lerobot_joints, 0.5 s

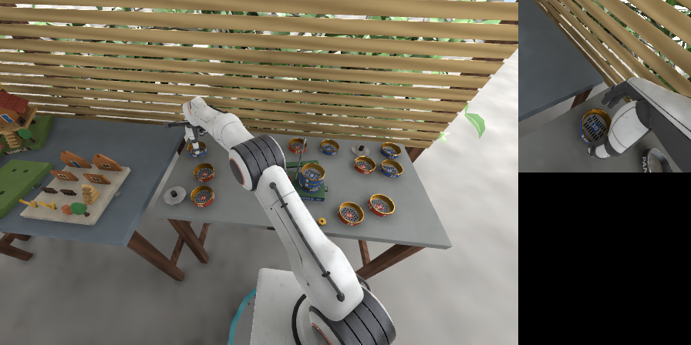R joints -40 59 51 -16 38 10, 715 569 58, -4 10 -99, 90 44 0, 100, tips 21 5 177, 33 126 178, 9 127 178, -14 57 94, -30 56 84. Torso joints 475. Base. Camera 18 168 736, 63 8 -77, 12 -99 0
{"j1.pos": -39.9, "j2.pos": 58.6, "j3.pos": 50.9, "j4.pos": -16.0, "j5.pos": 38.2, "j6.pos": 10.1, "grip.pos": 73, "thumb_x.pos": 21.5, "thumb_y.pos": 5.1, "thumb_z.pos": 176.7, "index_x.pos": 33.4, "index_y.pos": 126.5, "index_z.pos": 178.0, "middle_x.pos": 9.0, "middle_y.pos": 126.6, "middle_z.pos": 177.8, "ring_x.pos": -13.8, "ring_y.pos": 56.8, "ring_z.pos": 93.6, "little_x.pos": -30.3, "little_y.pos": 55.7, "little_z.pos": 84.2, "t1.pos": 474.9, "forward.pos": 0.0, "left.pos": 0.0, "turn_left.pos": 0.0}

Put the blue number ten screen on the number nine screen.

{"j1.pos": -40.0, "j2.pos": 59.8, "j3.pos": 52.8, "j4.pos": -15.8, "j5.pos": 34.5, "j6.pos": 12.0, "grip.pos": 62, "thumb_x.pos": 21.5, "thumb_y.pos": 12.4, "thumb_z.pos": 176.7, "index_x.pos": 33.5, "index_y.pos": 117.0, "index_z.pos": 178.0, "middle_x.pos": 9.0, "middle_y.pos": 117.2, "middle_z.pos": 177.8, "ring_x.pos": -13.8, "ring_y.pos": 56.9, "ring_z.pos": 93.6, "little_x.pos": -30.0, "little_y.pos": 55.7, "little_z.pos": 84.1, "t1.pos": 474.9, "forward.pos": 0.1, "left.pos": 0.0, "turn_left.pos": 0.0}
